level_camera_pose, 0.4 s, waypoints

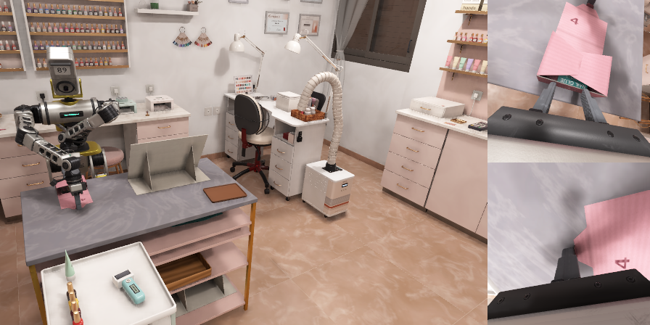R -725 884 1381, 12 97 -19, -52 22 82, 0. L -873 851 1630, 25 81 -53, -81 -13 -58, 49. Base. Camera 898, 2 41 91, 100 -6 0
R319721595512597481448522582000 L282713658525581447419487442049 B500500500

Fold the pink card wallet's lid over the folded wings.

R318720596 L282714658525581447419488442049
